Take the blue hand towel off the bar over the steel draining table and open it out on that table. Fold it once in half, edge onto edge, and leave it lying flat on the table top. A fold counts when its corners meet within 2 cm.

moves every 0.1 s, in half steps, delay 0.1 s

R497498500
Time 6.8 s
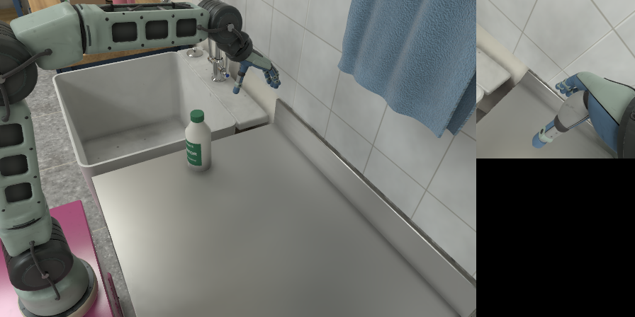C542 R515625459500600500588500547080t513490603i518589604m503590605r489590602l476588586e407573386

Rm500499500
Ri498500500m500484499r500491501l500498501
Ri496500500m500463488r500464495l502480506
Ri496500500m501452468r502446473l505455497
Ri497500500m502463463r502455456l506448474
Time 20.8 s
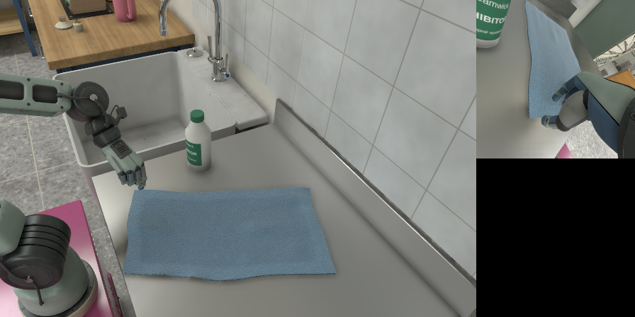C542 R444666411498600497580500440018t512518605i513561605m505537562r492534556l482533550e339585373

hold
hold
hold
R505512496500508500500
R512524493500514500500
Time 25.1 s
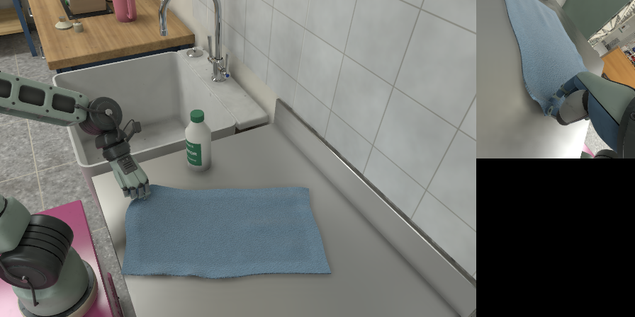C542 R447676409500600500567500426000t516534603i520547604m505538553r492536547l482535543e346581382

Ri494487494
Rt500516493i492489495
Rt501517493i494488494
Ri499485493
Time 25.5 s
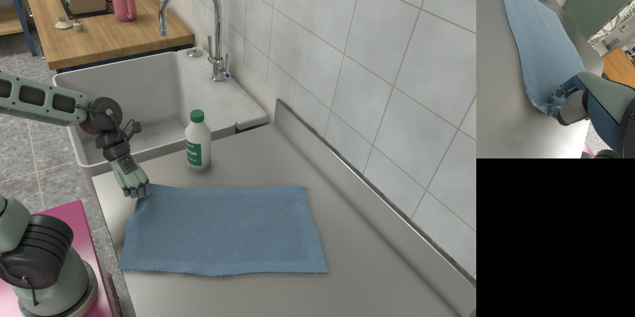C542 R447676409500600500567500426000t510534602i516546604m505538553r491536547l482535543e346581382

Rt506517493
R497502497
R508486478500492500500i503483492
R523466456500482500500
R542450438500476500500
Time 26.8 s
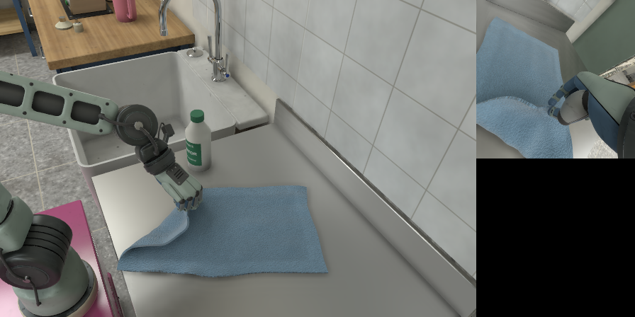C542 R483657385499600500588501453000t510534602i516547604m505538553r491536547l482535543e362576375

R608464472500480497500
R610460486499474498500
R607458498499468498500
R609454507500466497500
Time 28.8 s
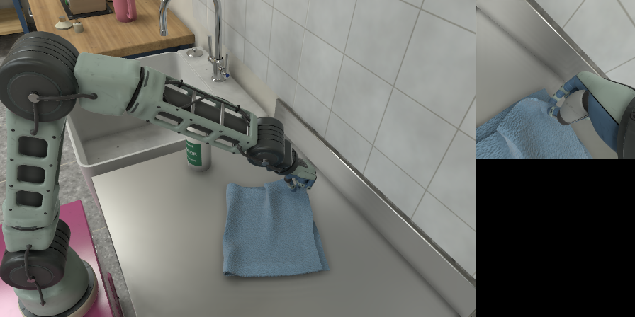C542 R542669413500600500591500541000t511534603i516547604m505538553r491536547l482535543e427577383

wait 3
R497496500
R496494501
hold
hold
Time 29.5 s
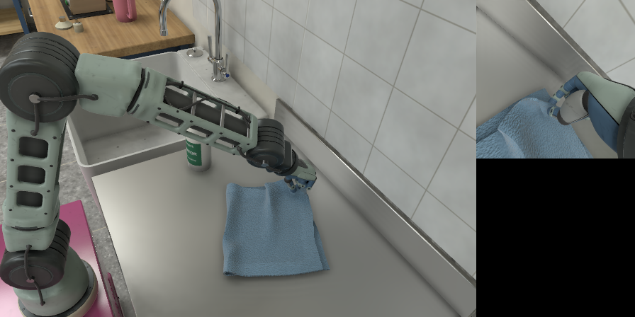C542 R542669414500600500591500541000t511534603i516547604m505538553r491536547l482535543e427577383

hold
R508498504
R518498509
R513498507
hold
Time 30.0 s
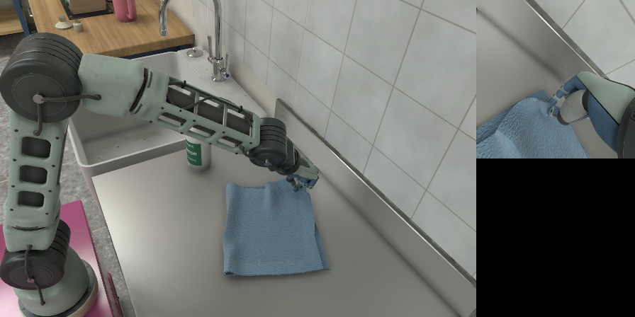C542 R544669414500600500591500541000t511534603i516547604m505538553r491536547l482535543e429578383

hold
hold
R494498502
R491498505
R494496505t503510496i500489495m500500502r500500501l500500501
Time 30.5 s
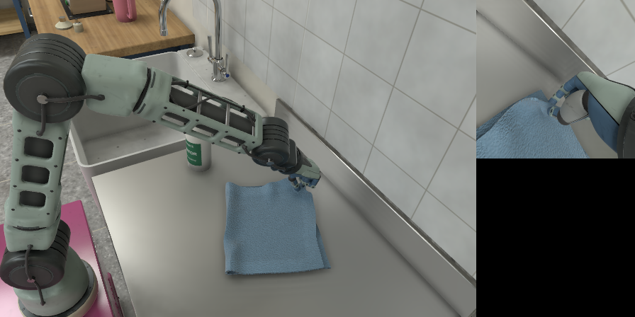C542 R545669415500600500591500541000t511534603i516547604m505538553r491536547l482535543e430578384

Rt502496501i498502500m500500505r501497503l500499502
Rt501486502i497512501m500498507r500498507l501498506
Rt502484502i497513501m500499507l500498504
Rt501486501i497512501
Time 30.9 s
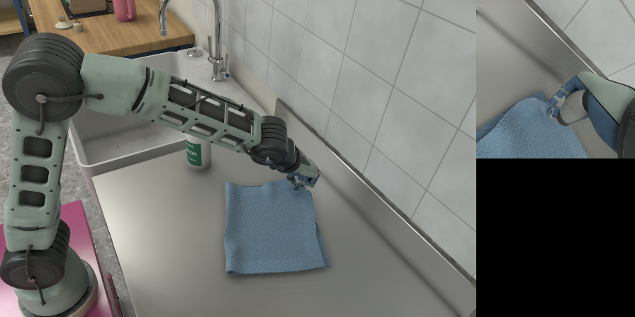C542 R544669416500600500591500541000t512531603i515550604m506537557r492534550l482534545e429578384

Rt501494500i499504500r500500502l500500501
Rt500499500m500500501r500500502l501500501
R497494500
R497476500l500500501
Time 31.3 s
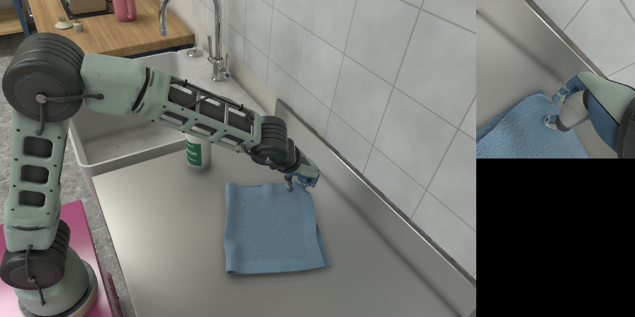C542 R544669416500600500591500541017t513518604i512560605m506536562r491534555l482533548e429578384

R497454500l500500501
R490434500
R480420501
R461420503
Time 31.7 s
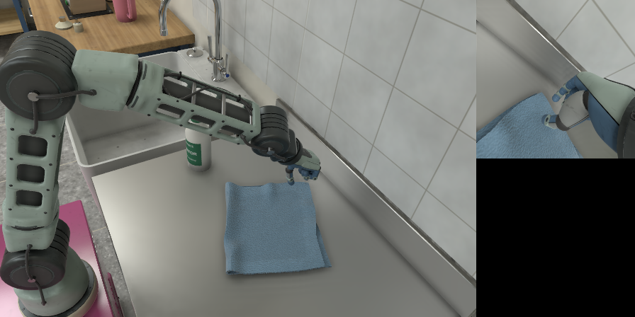C542 R544661415500600500591500541016t513519604i513560605m506536562r491534556l482533549e426577383

R445424506
R435432506
R431432504
R431434504498500501500
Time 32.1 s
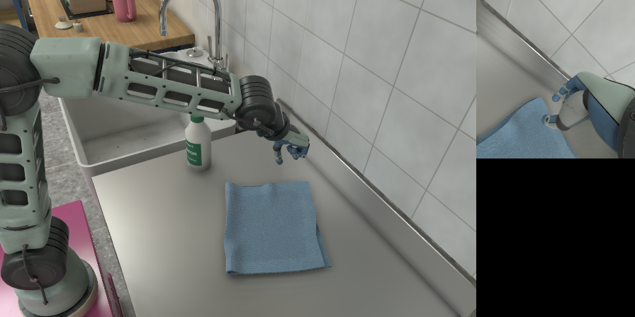C542 R534645416500600500591499541016t513519604i513560605m506536562r491534556l482533550e412573381

R431434504
R433436506
R437440505
R451452503
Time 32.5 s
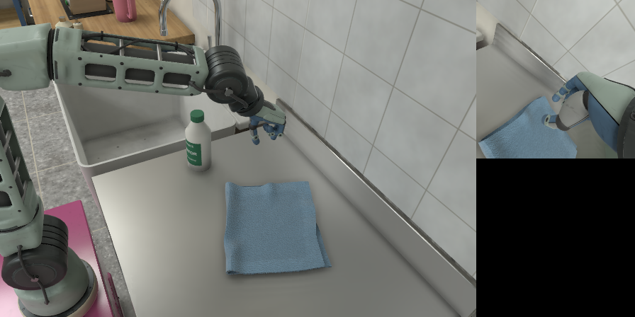C542 R519631417500600500591500541016t513519604i513560605m506536562r491534556l482533550e397572377

R466466502
R481482502
hold
hold
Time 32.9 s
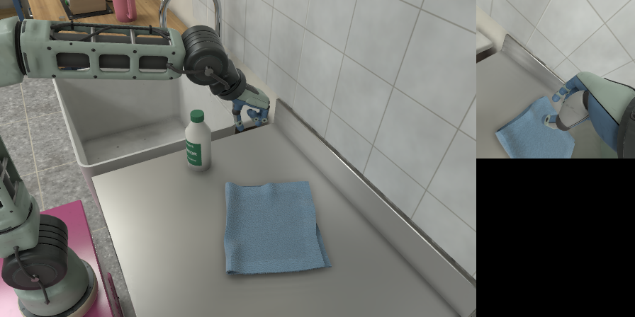C542 R512624418500600500591500541016t513519604i513560605m506536562r491534556l482533550e389572375

hold
hold
hold
hold
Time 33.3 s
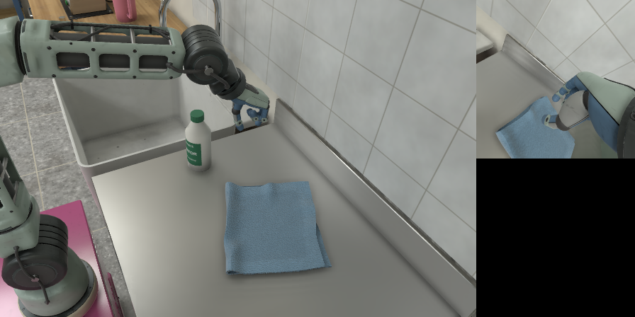C542 R512624418500600500591500541016t513519604i513560605m506536562r491534556l482533550e390572375

hold
hold
hold
hold
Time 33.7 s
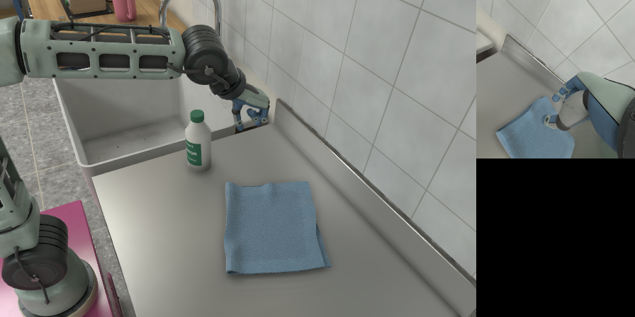C542 R512624418500600500591500541016t513519604i513560605m506536562r491534556l482533550e390572375

done
